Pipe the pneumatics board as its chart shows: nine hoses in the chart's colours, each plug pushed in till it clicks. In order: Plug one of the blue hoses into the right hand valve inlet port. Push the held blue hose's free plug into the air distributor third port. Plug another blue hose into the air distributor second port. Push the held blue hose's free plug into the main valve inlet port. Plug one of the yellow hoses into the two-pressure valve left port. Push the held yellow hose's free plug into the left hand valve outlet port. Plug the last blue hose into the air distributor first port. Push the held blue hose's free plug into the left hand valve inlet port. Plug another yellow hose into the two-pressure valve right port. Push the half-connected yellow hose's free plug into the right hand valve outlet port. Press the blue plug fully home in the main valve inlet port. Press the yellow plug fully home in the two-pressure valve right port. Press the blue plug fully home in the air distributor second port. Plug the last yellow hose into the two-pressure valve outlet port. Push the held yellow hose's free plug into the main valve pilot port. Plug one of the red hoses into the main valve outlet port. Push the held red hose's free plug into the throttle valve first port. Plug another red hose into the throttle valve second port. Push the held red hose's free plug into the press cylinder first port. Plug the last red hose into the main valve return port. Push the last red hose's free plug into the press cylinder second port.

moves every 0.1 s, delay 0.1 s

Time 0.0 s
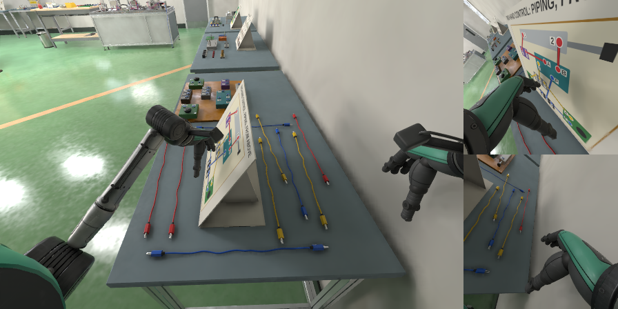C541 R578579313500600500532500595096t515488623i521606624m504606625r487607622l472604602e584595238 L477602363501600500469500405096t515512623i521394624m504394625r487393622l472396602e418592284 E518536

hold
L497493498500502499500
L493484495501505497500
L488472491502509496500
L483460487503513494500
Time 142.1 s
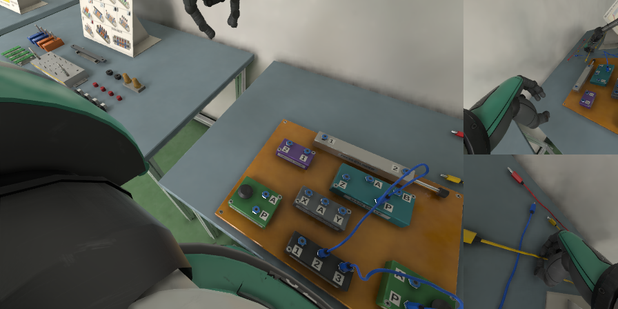C556 R669631295515597483573500568000t517537606i518557607m506543574r490541566l479539560e612555212 L492546359530595493410526464031t515476624i524430625m506430625r490460566l479461560e392508300 E535552

Rt500502500i500496500
Rt500503500i500496500
Rt500504500i500496500
Rt500504500i501496500
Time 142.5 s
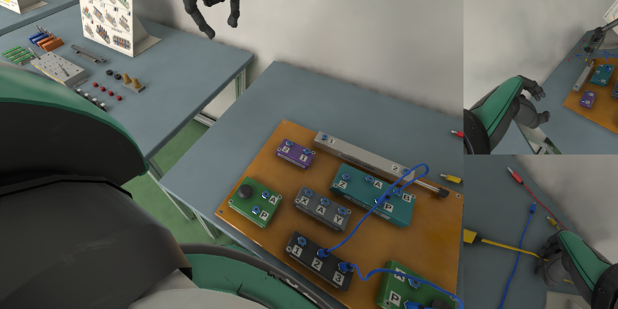C556 R669631295515597483573500568000t518538607i519554608m506543574r490541566l479539560e612555212 L492546359530595493410526464031t515476624i524430625m506430625r490460566l479461560e392508300 E535552

Rt500504500i501496500
Rt500501499i500499500
Rt500504497i500496498m500500499r500500499l500500499
Rt501506496i501494497m500500497r500500497l500500497
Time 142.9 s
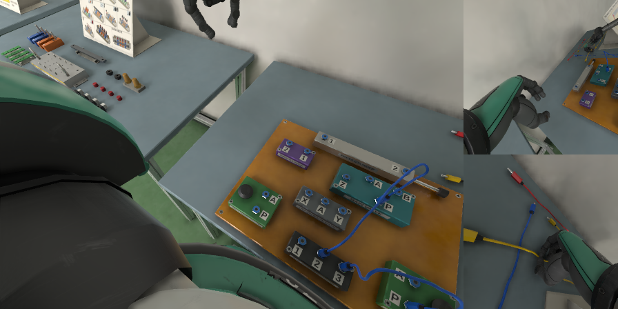C556 R669631295515597483573500568000t518539607i519554608m506543574r490541566l479539560e612555212 L492546359530595493410526464031t515476624i524430625m506430625r490460566l479461560e392508300 E535552

Rt501508496i502493497l501500497
Ri501493497m500500497r500500497
Rm500500497r500500497l501501498
Rm500500497l500500498
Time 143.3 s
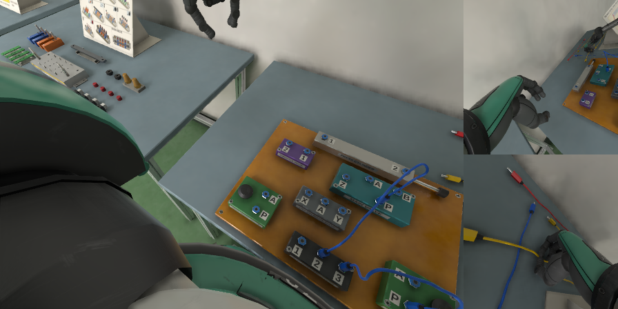C556 R669631295515597483573500568000t518539607i519553608m506543571r490541562l479539557e612555212 L492546359530595493410526464031t515476624i524430625m506430625r490460566l479461560e392508300 E535552

R500502499m500500497r500500497l500500498
R500501499m500500497r500500497l500500498
R500498499m500500497l500501498
R500494499m500500497r499501497l500501498
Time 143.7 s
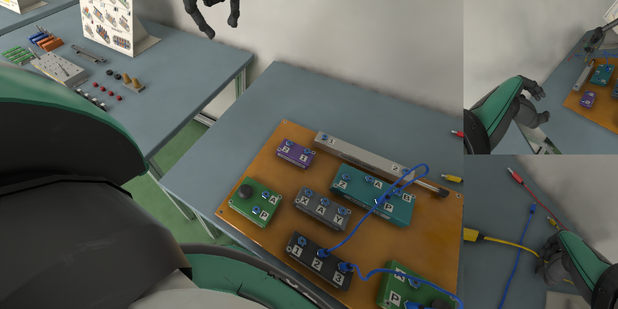C556 R669631295515597483573501568000t518539607i519553608m506543567r491540559l479540554e612555212 L492546359530595493410525464031t515476624i524430625m506430625r490460566l479461560e392508300 E535552

R500487500t500507496i501494497m500500497l500501498
R499481500t500505497i501496498m500501498
R499473500500499501500t500504497i501497498m500501500r500501500l500501500
R499464501500497501500m500501502r500501501l500500501
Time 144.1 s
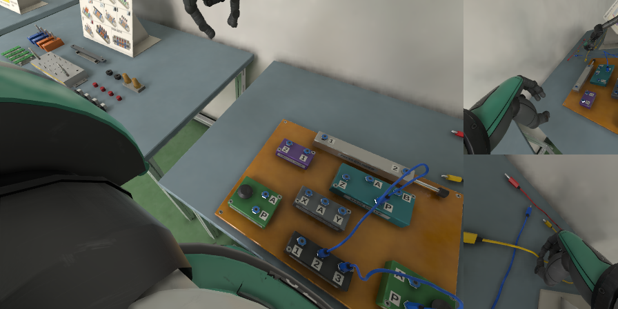C556 R669625295515597483573501568000t518539607i519553608m506544563r490541557l478541552e612553210 L492546359530595493410525464031t515476624i524430625m506430625r490460566l479461560e392508300 E535552

R499457502500495501500r500501502
R498452501501493502500i500496498m500500502r500500502l501499501
R497448501501492502500t500505497r500500501e506480489
R497447502501492502500t500506497i501495498m500500499r500500499e505479492
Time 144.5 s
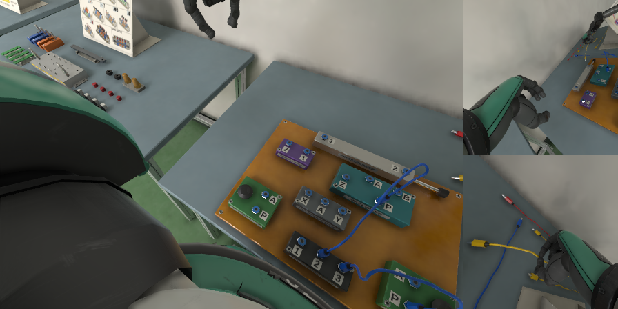C556 R668605295515598485567501574000t518539607i519553608m506544566r490542559l478541553e614547206 L492546359530595493410525464031t515476624i524430625m506430625r490460566l479461560e392508300 E535552

R496448503501491502500i501494497r500501498l500501499
R495448504501489503500t500507496m500500498
R494449505501487503500t500505497i500496498r500501498l500501499
R494449505501486503500t500506497r500500499
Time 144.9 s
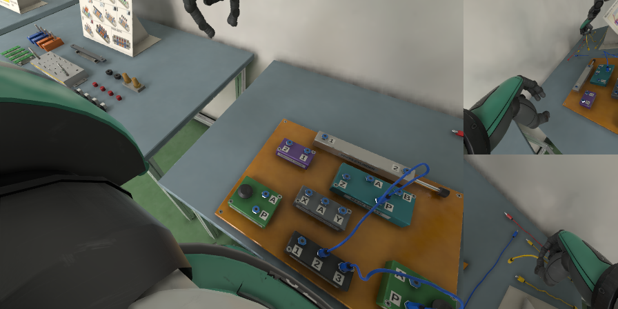C556 R667582297514598488555502583000t518539607i519553608m507545564r490543557l478541552e616539203 L492545359530595493410525464031t515476624i524430625m506430625r490460566l479461560e392508300 E535552

R493449506501486503500t500504497i501497498
R492449506502486503500m500500501r500499501l500499501
R492450506502486503500m500500502r500499502e500483512
R491451506501486503500t500504498l501499502e499480515
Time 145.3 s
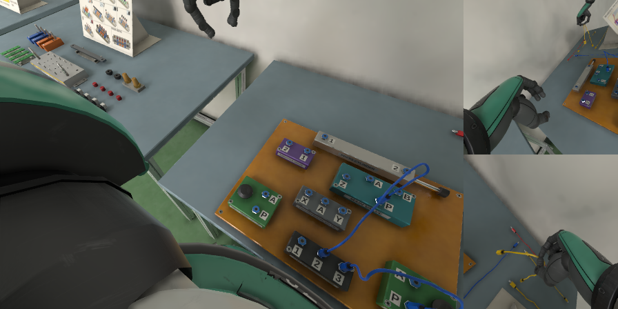C556 R663560300511599493536502593000t518539607i519553608m507544564r490542557l478541552e616534205 L492546359530595493410525464031t515476624i524430625m506430625r490460566l479461560e392508300 E535552

R484455505501488502500m500500502
R472463503501491502500r500500501
R463470502501493502500
R457474501501493502500
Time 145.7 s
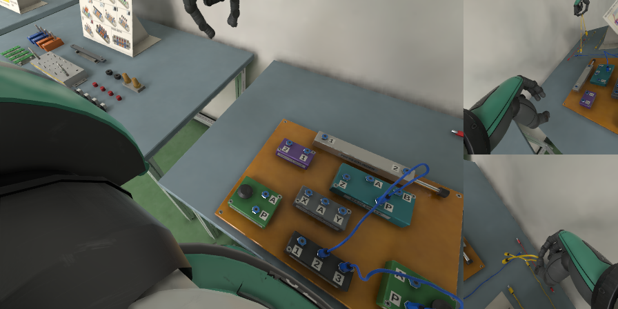C556 R654542302509600496520502598000t518539607i519553608m507544567r490542559l479540554e616527209 L492546359530595493410525464031t515476624i524430625m506430625r490460566l479461560e392508300 E535552

R454475501500494502500t500505497i500496498
R454475501500495502500t500506497i500495498m500500499r500500499l500501499
R454476502500495502500t500507496i501495497m500500498r500501498l500501498
R454477502500494502500i501494497m500500497
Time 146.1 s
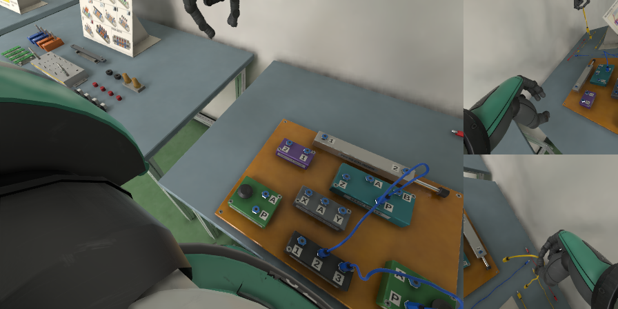C556 R635531302507600498512501599000t518539607i519553608m507544566r490542559l479541553e616525208 L492546359530595493410525464031t515476624i524430625m506430625r490460566l479461560e392508300 E535552

R453476501500494501500t500508495i501494496r499501498l500501498e498490505
R453476501500494501500m500501498e498488506
R453476501501494502500
R454478501500494502500r500500499
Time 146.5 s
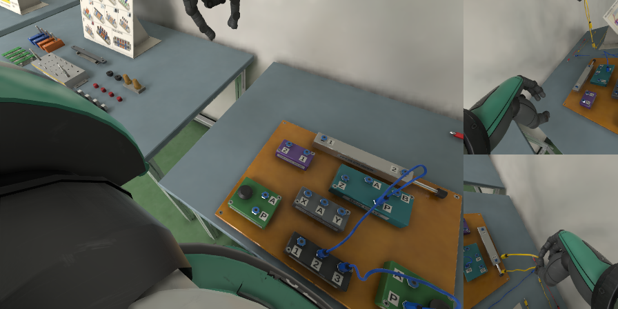C556 R614522303506600499503501600000t518539607i519553608m507545563r490543557l478542551e616521210 L492546359530595493410525464031t515476624i524430625m506430625r490460566l479461560e392508300 E535552

R454474502500494502500
R454476502500494502500
R454476501500494502500t500507496i501495497
R454475500500494501500t500505497i501496498
